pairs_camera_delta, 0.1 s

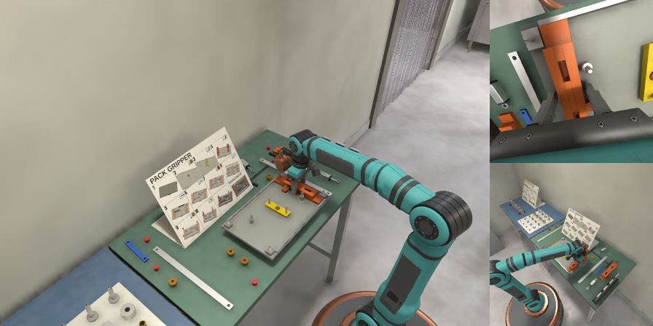R 219 98 1533, 2 77 63, -64 49 -58, 54. Base. Camera 1130, -2 -77 -63

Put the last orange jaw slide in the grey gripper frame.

position x=+0 y=-20 z=-14 | base forward=+0 left=+0 turn_left=+0.0
